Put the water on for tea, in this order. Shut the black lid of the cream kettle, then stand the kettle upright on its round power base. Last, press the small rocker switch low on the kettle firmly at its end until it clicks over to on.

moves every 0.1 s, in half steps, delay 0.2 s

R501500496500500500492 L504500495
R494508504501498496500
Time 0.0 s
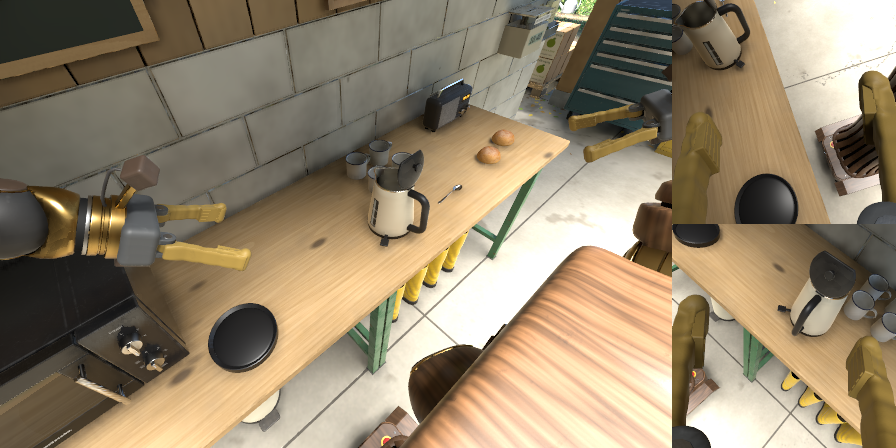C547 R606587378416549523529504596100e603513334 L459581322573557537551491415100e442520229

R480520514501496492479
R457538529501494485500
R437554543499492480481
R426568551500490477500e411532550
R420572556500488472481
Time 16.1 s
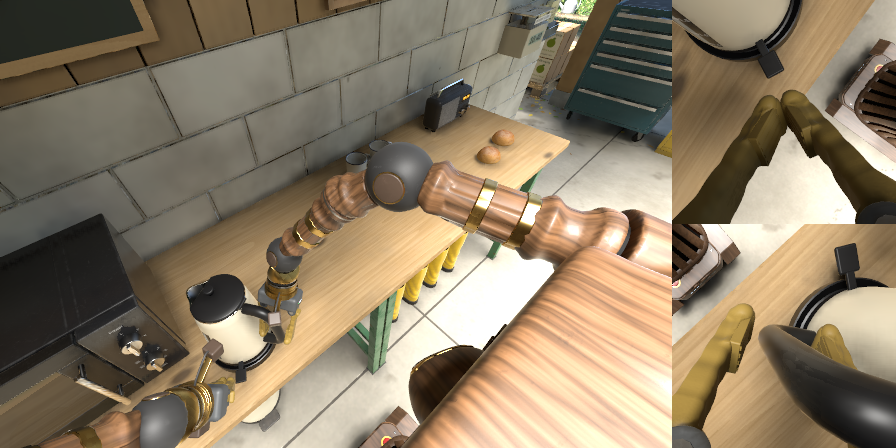C547 R454674325478591464405489528048e520568330 L436663297501589545600500497000e421551228

hold
hold
hold
hold
hold
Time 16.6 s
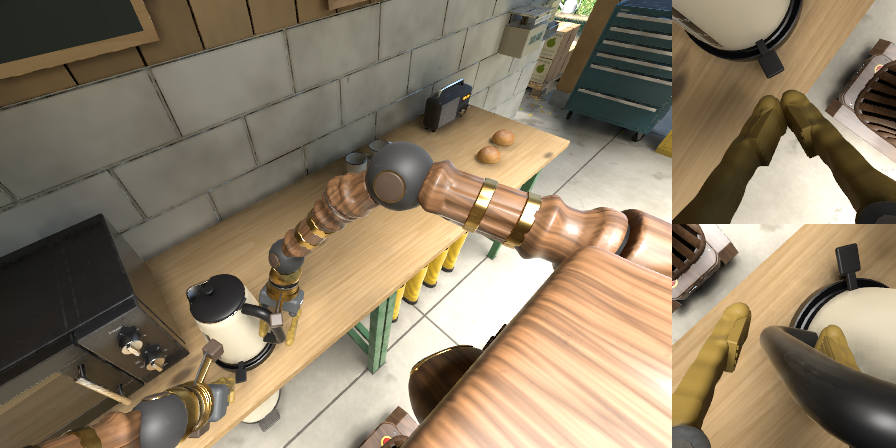C547 R454675325477590463405488528048e521568331 L436663297501589545600500497000e421551228

hold
R508498496
hold
hold
hold
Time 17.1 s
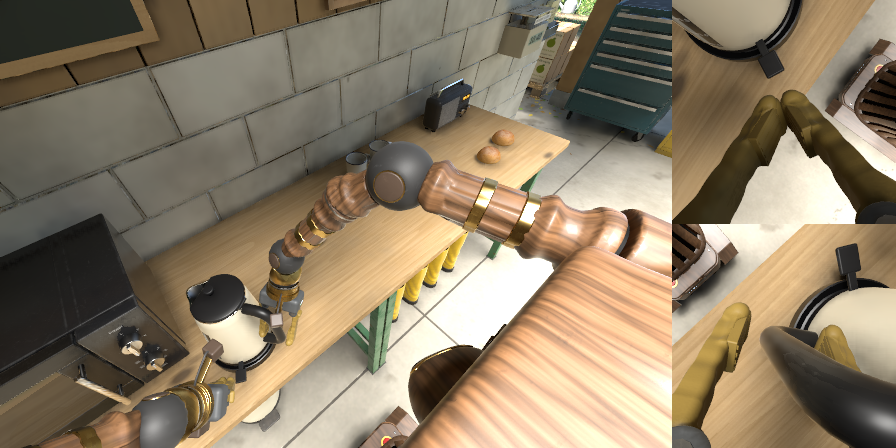C547 R454675325477590463405488528048e521568331 L436663297501589545600500497000e421551228

R512496515 L500520504
R518496537500500500503 L496542516
R532492559 L494568528
R543486569500500500523 L491582535500502500500
R561466565 L490588539
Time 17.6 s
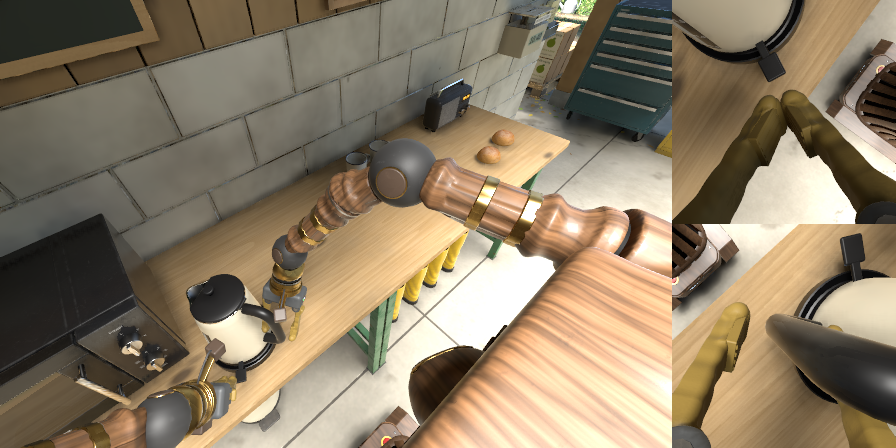C547 R456674329477590464405487528051e522568332 L435667299501589545600500497000e421554230

R574448553500500500530 L491586537
R581438541 L493574530
R577438533500500500517 L496556522
R564450524 L498534510
R548462516 L501514503
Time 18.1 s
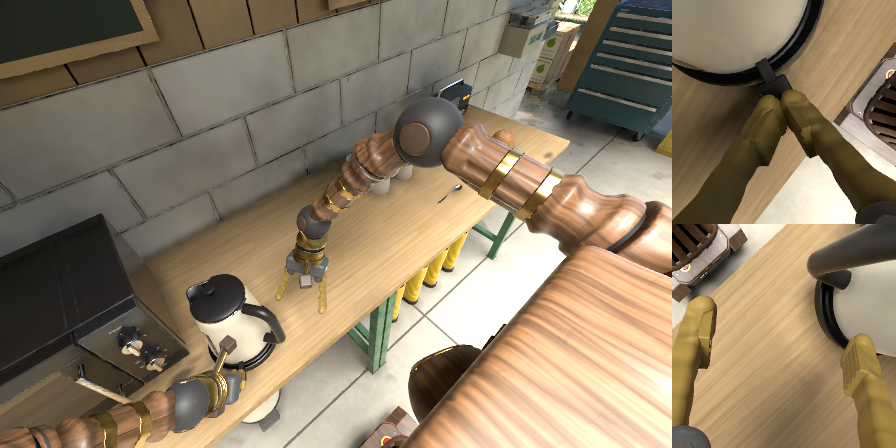C547 R470666342477590464405487528094e531559342 L433685308502589545600500496000e420571240

R530478507
hold
hold
hold
hold
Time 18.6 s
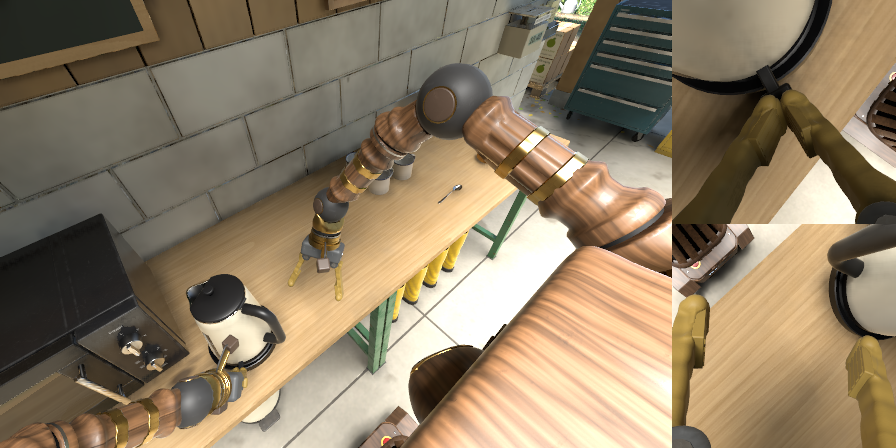C547 R477660345477590464405487528100e538550345 L432688309502589546600500496000e421575242

R503498497
L502506494
L500516500
L499522502
L500524500
L501522496
L502526494
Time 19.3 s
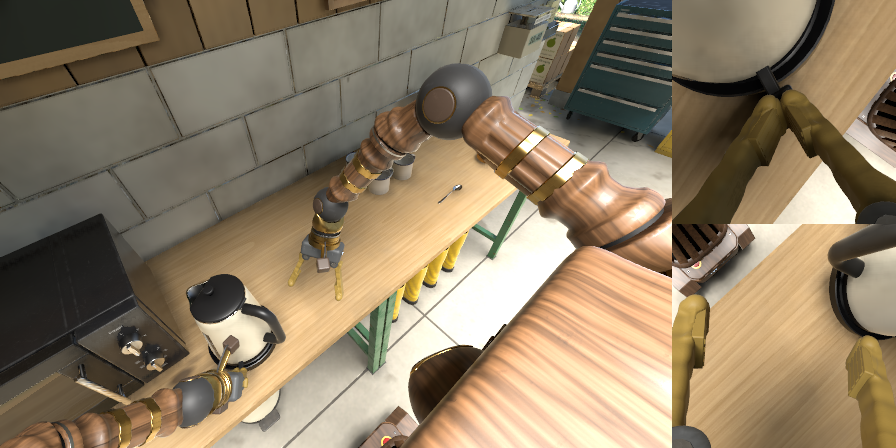C547 R477660345477590464405487528100e538550345 L432690310502589545600500496000e421577242

L502520494
hold
hold
hold
L504492489
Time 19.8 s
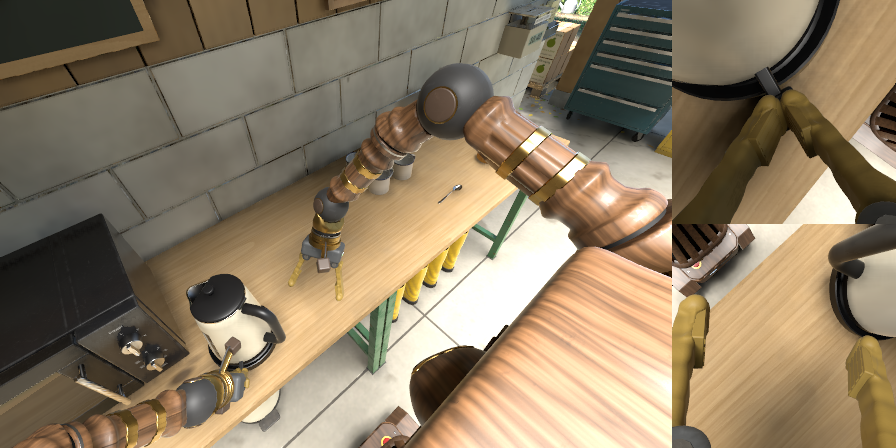C547 R477659345477590464405487528100e538550345 L432693311501589546600501496000e421580243

L504466484498500499535
L505432470
L504406455500500500540
L508400439500500500540
L507406434498500499540
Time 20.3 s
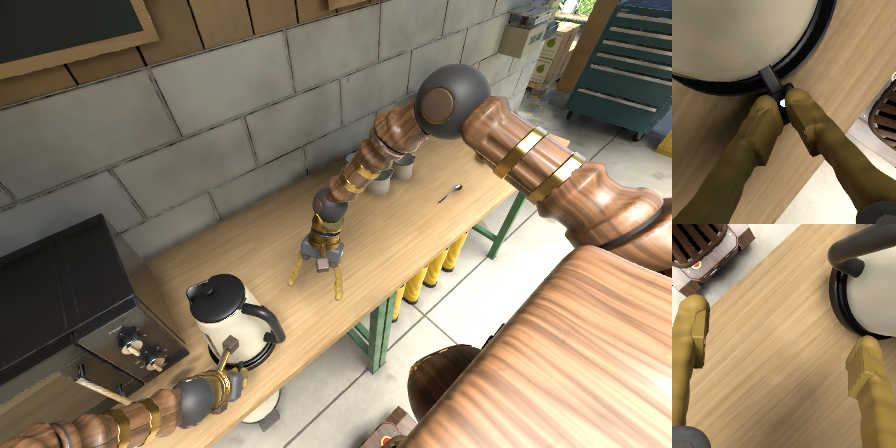C547 R477660346477590463405488528100e538550345 L432688309502589546600500496013e420575241

L507424441498500499540
L506444455498500499532
L506468472
L504486484
hold
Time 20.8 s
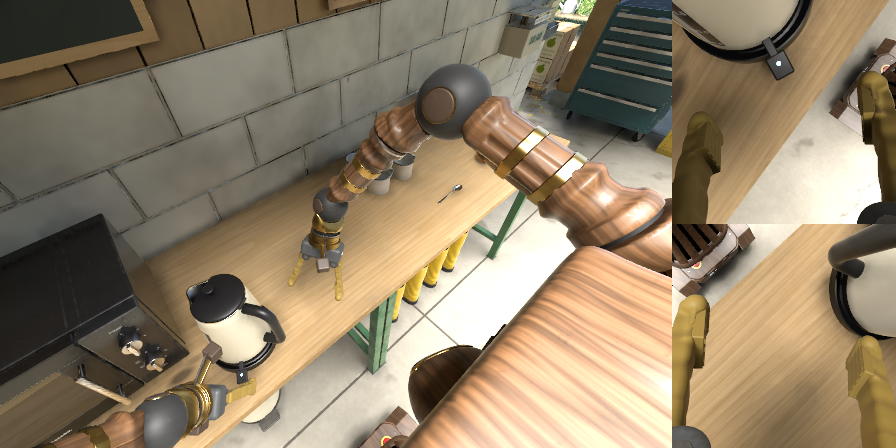C547 R477660345477590463405488528100e538550345 L433669298502589546600501495100e420557229

hold
hold
hold
hold
hold
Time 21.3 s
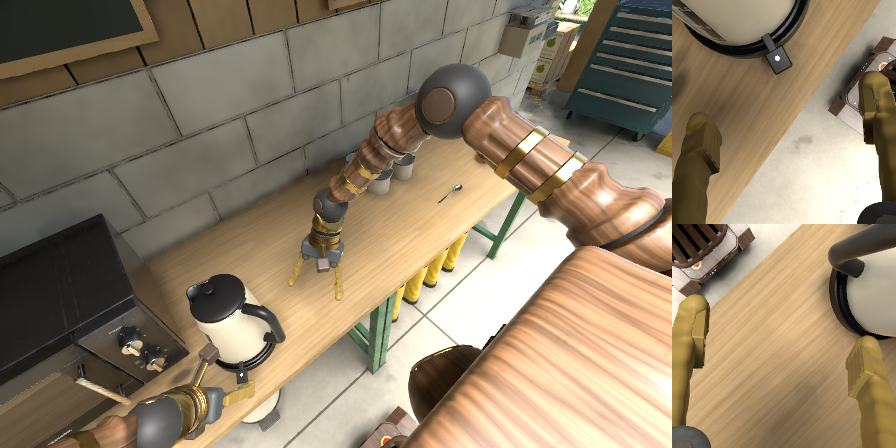C547 R477660345477590464405487528100e538550345 L433667297502589545600500495100e420555228

hold
hold
hold
hold
hold
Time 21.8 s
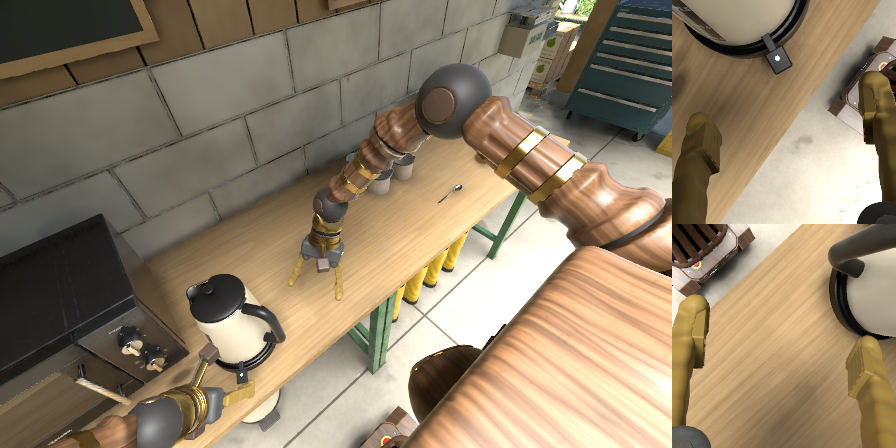C547 R477660345477590464405487528100e538550345 L433667297502589545600500495100e420555228

done
